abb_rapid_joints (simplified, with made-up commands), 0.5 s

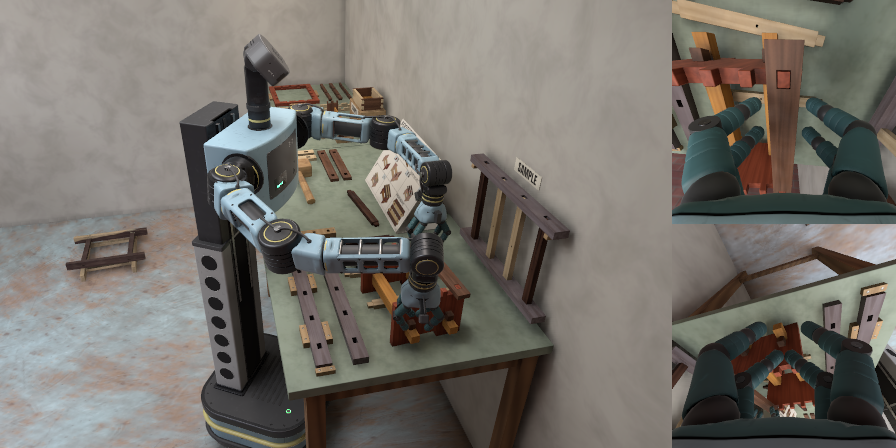R joints 83 42 -73 55 -88 97 -4, 583 -324 194, -6 21 -98, -96 -29 0, 35, tips 18 -25 131, 19 25 131, -19 8 131, -19 -8 131. L joints 88 13 -88 67 -91 90 91, 544 31 171, -2 -2 -100, 80 60 -3, 45, tips 19 30 130, 19 -31 131, -19 -31 131, -19 29 131. Torso joints 715. Base. Camera 702 -1229 1010, -28 80 -53, 95 33 0
T_ROB_R: MoveAbsJ [82.8,42.2,-73.4,54.6,-88.5,97.3,-4.2], v10, fine, tool0;
T_ROB_R: g_MoveTo 34.6;
T_ROB_R: Set_thumb [18.4,-25.4,131.2];
T_ROB_R: Set_index [18.6,25.3,131.1];
T_ROB_R: Set_middle [-18.6,8.1,131.2];
T_ROB_R: Set_ring [-18.6,-8.2,131.3];
T_ROB_L: MoveAbsJ [87.8,12.5,-88.3,67.1,-91.2,89.6,91.5], v10, fine, tool0;
T_ROB_L: g_MoveTo 45.0;
T_ROB_L: Set_thumb [18.9,30.1,130.2];
T_ROB_L: Set_index [18.6,-31.1,130.6];
T_ROB_L: Set_middle [-18.6,-31.1,130.9];
T_ROB_L: Set_ring [-18.6,29.3,130.6];
Set_torso [714.6];
Set_base [0.0,0.0,0.0];

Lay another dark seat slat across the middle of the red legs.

T_ROB_R: MoveAbsJ [82.8,42.2,-73.4,54.7,-88.5,97.3,-4.1], v10, fine, tool0;
T_ROB_R: g_MoveTo 34.3;
T_ROB_R: Set_index [18.6,25.7,131.0];
T_ROB_R: Set_middle [-18.6,8.7,131.0];
T_ROB_R: Set_ring [-18.6,-7.7,131.9];
T_ROB_L: MoveAbsJ [90.1,36.0,-85.6,96.6,-88.3,93.4,119.1], v300, fine, tool0;
T_ROB_L: g_MoveTo 51.2;
T_ROB_L: Set_thumb [18.9,33.9,131.2];
T_ROB_L: Set_index [18.6,-33.4,130.5];
T_ROB_L: Set_middle [-18.6,-33.4,130.9];
T_ROB_L: Set_ring [-18.6,34.1,130.5];
Set_base [0.0,0.1,0.0];
